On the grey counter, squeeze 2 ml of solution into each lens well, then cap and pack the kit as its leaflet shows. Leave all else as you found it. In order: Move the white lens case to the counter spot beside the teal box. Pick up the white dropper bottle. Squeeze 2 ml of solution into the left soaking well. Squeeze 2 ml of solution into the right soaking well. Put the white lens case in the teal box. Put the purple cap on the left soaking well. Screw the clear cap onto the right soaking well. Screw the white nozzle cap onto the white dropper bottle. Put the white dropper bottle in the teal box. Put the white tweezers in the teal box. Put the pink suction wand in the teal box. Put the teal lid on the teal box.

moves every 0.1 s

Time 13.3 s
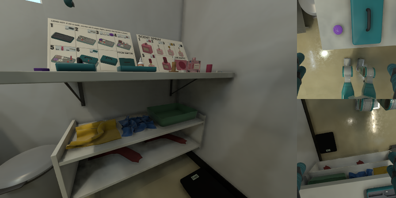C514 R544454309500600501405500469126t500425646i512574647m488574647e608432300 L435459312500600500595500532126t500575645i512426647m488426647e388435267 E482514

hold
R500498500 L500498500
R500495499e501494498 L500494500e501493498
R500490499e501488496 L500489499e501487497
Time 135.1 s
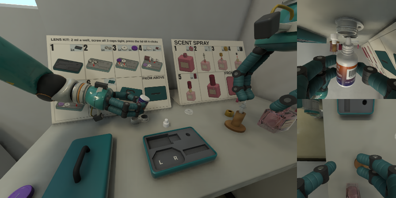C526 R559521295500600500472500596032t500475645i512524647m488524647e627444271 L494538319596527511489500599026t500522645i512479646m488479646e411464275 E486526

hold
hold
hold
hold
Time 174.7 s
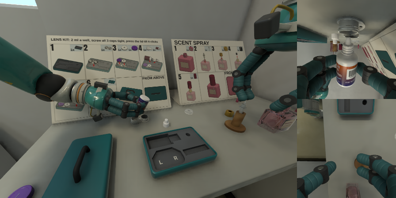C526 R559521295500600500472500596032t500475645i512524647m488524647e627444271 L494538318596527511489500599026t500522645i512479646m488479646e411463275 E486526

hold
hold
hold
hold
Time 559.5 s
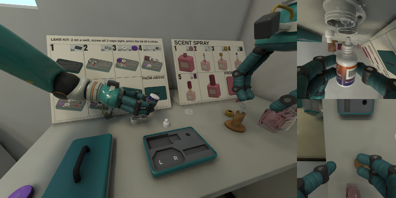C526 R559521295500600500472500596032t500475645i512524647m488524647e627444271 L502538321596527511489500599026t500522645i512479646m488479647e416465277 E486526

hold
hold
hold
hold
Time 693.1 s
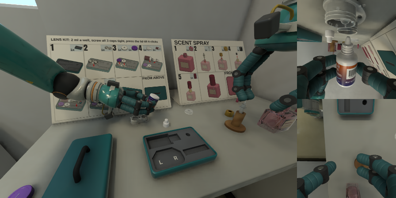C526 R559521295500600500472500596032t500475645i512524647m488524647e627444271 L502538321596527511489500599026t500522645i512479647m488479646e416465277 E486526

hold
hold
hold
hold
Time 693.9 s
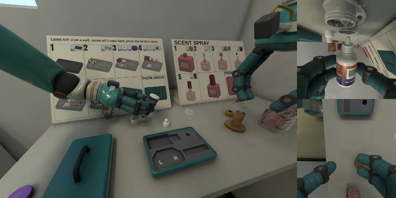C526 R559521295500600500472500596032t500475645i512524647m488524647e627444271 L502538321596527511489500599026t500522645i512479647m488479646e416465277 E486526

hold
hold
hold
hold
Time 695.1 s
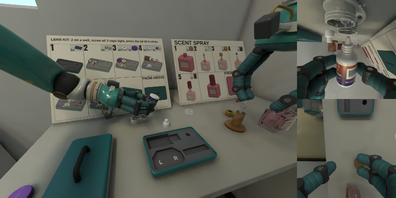C526 R559521295500600500472500596032t500475645i512524647m488524647e627444271 L502538321596527511489500599026t500522645i512479647m488479646e416465277 E486526

hold
hold
hold
hold
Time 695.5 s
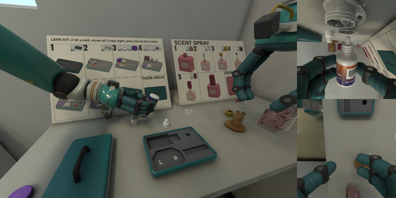C526 R559521295500600500472500596032t500475645i512524647m488524647e627444271 L502538321596527511489500599026t500522645i512479647m488479646e416465277 E486526

hold
hold
hold
hold
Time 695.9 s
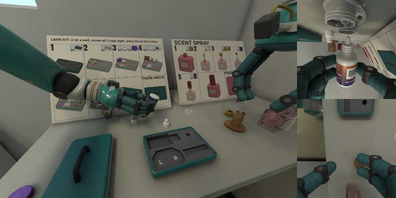C526 R559521295500600500472500596032t500475645i512524647m488524647e627444271 L502538321596527511489500599026t500522645i512479647m488479646e416465277 E486526

hold
hold
hold
hold
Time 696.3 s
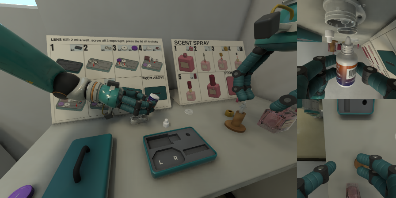C526 R559521295500600500472500596032t500475645i512524647m488524647e627444271 L502538321596527511489500599026t500522645i512479647m488479646e416465277 E486526

hold
hold
hold
hold
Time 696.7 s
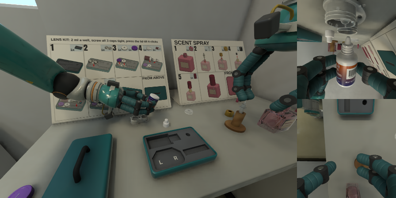C526 R559521295500600500472500596032t500475645i512524647m488524647e627444271 L502538321596527511489500599026t500522645i512479647m488479646e416465277 E486526

hold
hold
hold
hold
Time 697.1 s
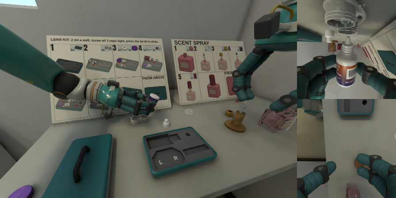C526 R559521295500600500472500596032t500475645i512524647m488524647e627444271 L502538321596527511489500599026t500522645i512479647m488479646e416465277 E486526

hold
hold
hold
hold
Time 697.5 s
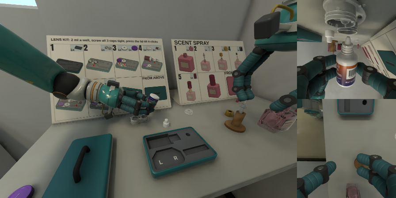C526 R559521295500600500472500596032t500475645i512524647m488524647e627444271 L502538321596527511489500599026t500522645i512479647m488479646e416465277 E486526

hold
hold
hold
hold
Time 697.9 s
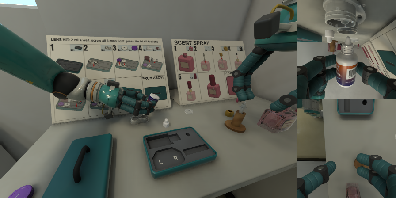C526 R559521295500600500472500596032t500475645i512524647m488524647e627444271 L502538321596527511489500599026t500522645i512479647m488479646e416465277 E486526

hold
hold
hold
hold
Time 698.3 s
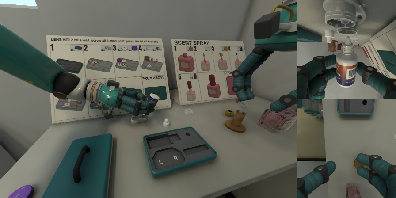C526 R559521295500600500472500596032t500475645i512524647m488524647e627444271 L502538321596527511489500599026t500522645i512479647m488479646e416465277 E486526

hold
hold
hold
hold
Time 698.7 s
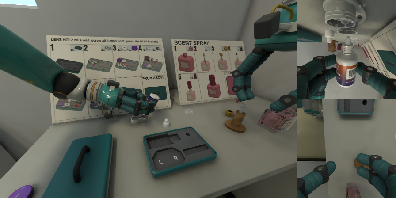C526 R559521295500600500472500596032t500475645i512524647m488524647e627444271 L502538321596527511489500599026t500522645i512479647m488479646e416465277 E486526

hold
hold
hold
hold
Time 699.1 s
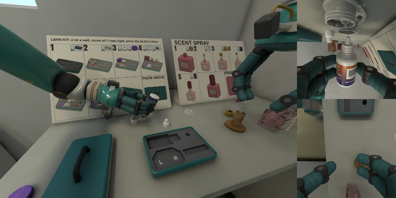C526 R559521295500600500472500596032t500475645i512524647m488524647e627444271 L502538321596527511489500599026t500522645i512479647m488479646e416465277 E486526

hold
hold
hold
hold
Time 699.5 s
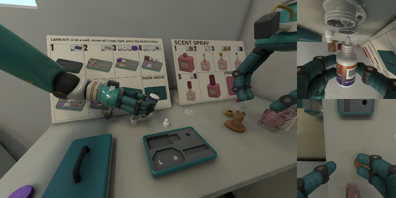C526 R559521295500600500472500596032t500475645i512524647m488524647e627444271 L502538321596527511489500599026t500522645i512479647m488479646e416465277 E486526

Li500511496m500509498
hold
hold
hold
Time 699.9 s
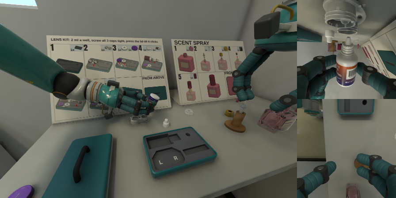C526 R559521295500600500472500596032t500475645i512524647m488524647e627444271 L502538321596527511489500599026t500522645i512479646m488479647e416465277 E486526

hold
hold
hold
hold
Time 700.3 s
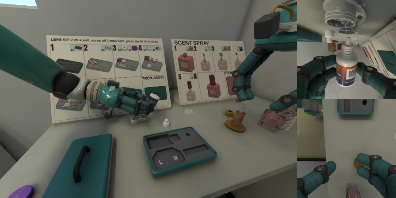C526 R559521295500600500472500596032t500475645i512524647m488524647e627444271 L502538321596527511489500599026t500522645i512479646m488479647e416465277 E486526

hold
hold
hold
hold
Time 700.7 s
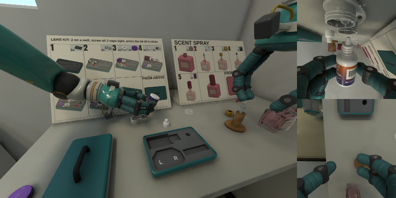C526 R559521295500600500472500596032t500475645i512524647m488524647e627444271 L502538321596527511489500599026t500522645i512479646m488479647e416465277 E486526

hold
hold
hold
hold
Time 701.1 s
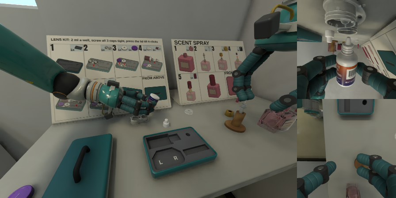C526 R559521295500600500472500596032t500475645i512524647m488524647e627444271 L502538321596527511489500599026t500522645i512479646m488479647e416465277 E486526

hold
hold
hold
hold
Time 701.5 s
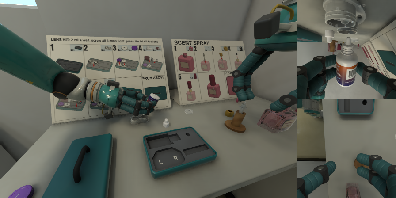C526 R559521295500600500472500596032t500475645i512524647m488524647e627444271 L502538321596527511489500599026t500522645i512479646m488479647e416465277 E486526

hold
hold
hold
hold
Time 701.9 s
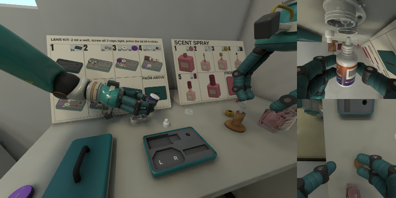C526 R559521295500600500472500596032t500475645i512524647m488524647e627444271 L502538321596527511489500599026t500522645i512479646m488479647e416465277 E486526

hold
hold
hold
hold
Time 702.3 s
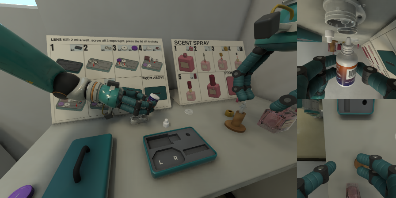C526 R559521295500600500472500596032t500475645i512524647m488524647e627444271 L502538321596527511489500599026t500522645i512479646m488479647e416465277 E486526

hold
hold
hold
hold
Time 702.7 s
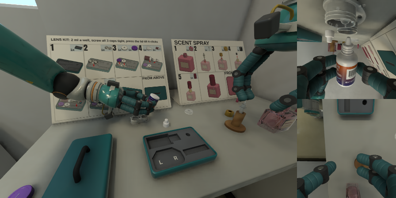C526 R559521295500600500472500596032t500475645i512524647m488524647e627444271 L502538321596527511489500599026t500522645i512479646m488479647e416465277 E486526

hold
hold
hold
hold
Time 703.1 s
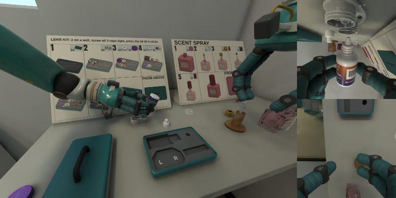C526 R559521295500600500472500596032t500475645i512524647m488524647e627444271 L502538321596527511489500599026t500522645i512479646m488479647e416465277 E486526

hold
hold
hold
hold
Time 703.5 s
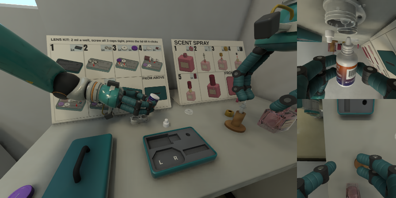C526 R559521295500600500472500596032t500475645i512524647m488524647e627444271 L502538321596527511489500599026t500522645i512479646m488479647e416465277 E486526

hold
hold
hold
hold
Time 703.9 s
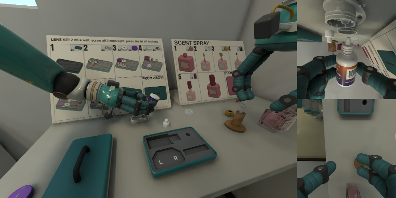C526 R559521295500600500472500596032t500475645i512524647m488524647e627444271 L502538321596527511489500599026t500522645i512479646m488479647e416465277 E486526

hold
hold
Li500510497m500510497
hold
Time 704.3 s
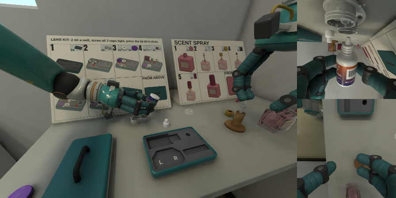C526 R559521295500600500472500596032t500475645i512524647m488524647e627444271 L502538321596527511489500599026t500522645i512479646m488479647e416465277 E486526

hold
hold
hold
hold
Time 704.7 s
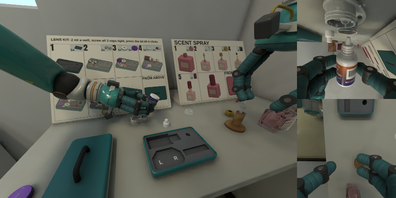C526 R559521295500600500472500596032t500475645i512524647m488524647e627444271 L502538321596527511489500599026t500522645i512479646m488479647e416465277 E486526

hold
hold
hold
hold
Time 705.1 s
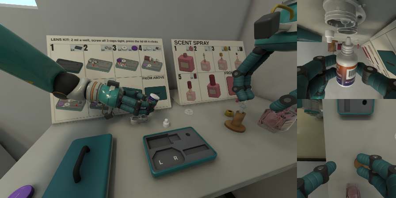C526 R559521295500600500472500596032t500475645i512524647m488524647e627444271 L502538321596527511489500599026t500522645i512479646m488479647e416465277 E486526

hold
hold
hold
hold
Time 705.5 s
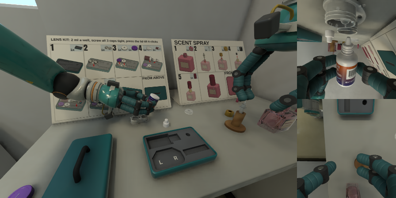C526 R559521295500600500472500596032t500475645i512524647m488524647e627444271 L502538321596527511489500599026t500522645i512479646m488479647e416465277 E486526

hold
hold
hold
hold
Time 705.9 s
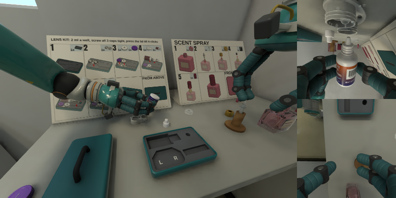C526 R559521295500600500472500596032t500475645i512524647m488524647e627444271 L502538321596527511489500599026t500522645i512479646m488479647e416465277 E486526

hold
hold
hold
hold
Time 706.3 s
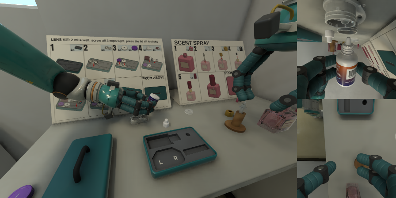C526 R559521295500600500472500596032t500475645i512524647m488524647e627444271 L502538321596527511489500599026t500522645i512479646m488479647e416465277 E486526

hold
hold
hold
hold
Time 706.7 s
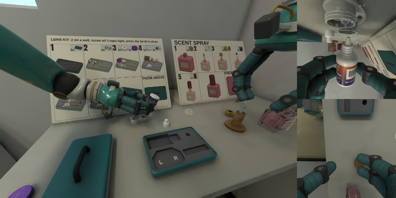C526 R559521295500600500472500596032t500475645i512524647m488524647e627444271 L502538321596527511489500599026t500522645i512479646m488479647e416465277 E486526

hold
hold
hold
hold
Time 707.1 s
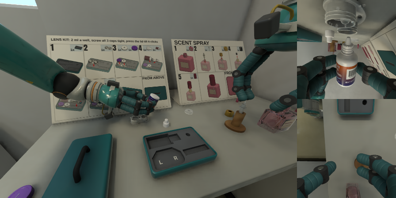C526 R559521295500600500472500596032t500475645i512524647m488524647e627444271 L502538321596527511489500599026t500522645i512479646m488479647e416465277 E486526

hold
hold
hold
hold
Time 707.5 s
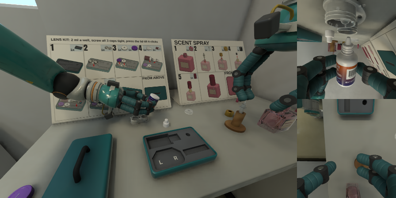C526 R559521295500600500472500596032t500475645i512524647m488524647e627444271 L502538321596527511489500599026t500522645i512479646m488479647e416465277 E486526

hold
hold
hold
hold
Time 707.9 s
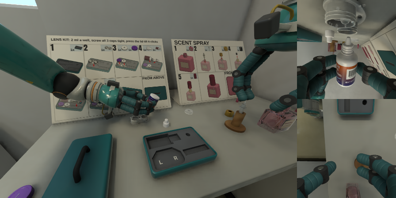C526 R559521295500600500472500596032t500475645i512524647m488524647e627444271 L502538321596527511489500599026t500522645i512479646m488479647e416465277 E486526

hold
hold
hold
hold
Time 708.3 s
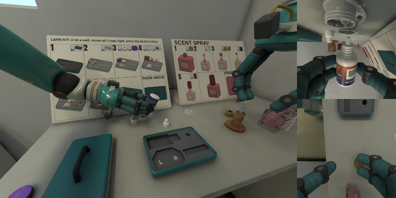C526 R559521295500600500472500596032t500475645i512524647m488524647e627444271 L502538321596527511489500599026t500522645i512479646m488479647e416465277 E486526

hold
hold
hold
hold
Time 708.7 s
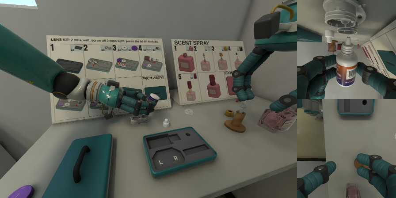C526 R559521295500600500472500596032t500475645i512524647m488524647e627444271 L502538321596527511489500599026t500522645i512479646m488479647e416465277 E486526

hold
hold
hold
hold
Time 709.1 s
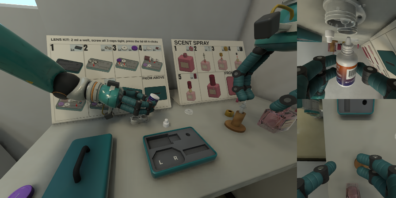C526 R559521295500600500472500596032t500475645i512524647m488524647e627444271 L502538321596527511489500599026t500522645i512479646m488479647e416465277 E486526

hold
hold
hold
hold
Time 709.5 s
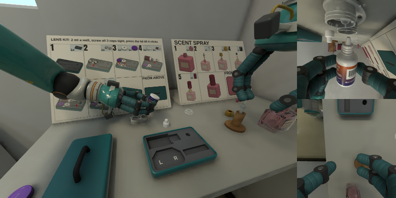C526 R559521295500600500472500596032t500475645i512524647m488524647e627444271 L502538321596527511489500599026t500522645i512479646m488479647e416465277 E486526

hold
hold
hold
hold
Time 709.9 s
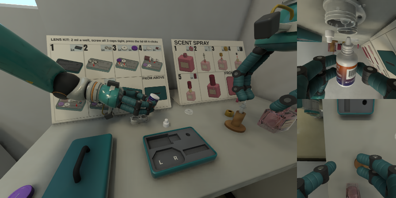C526 R559521295500600500472500596032t500475645i512524647m488524647e627444271 L502538321596527511489500599026t500522645i512479646m488479647e416465277 E486526

Li500509497m500511496
hold
hold
hold
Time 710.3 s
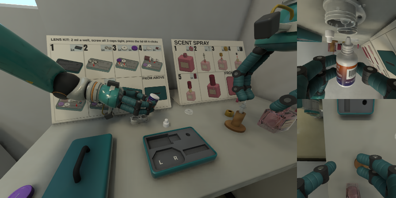C526 R559521295500600500472500596032t500475645i512524647m488524647e627444271 L502538321596527511489500599026t500522645i512479646m488479646e416465277 E486526

hold
hold
hold
hold
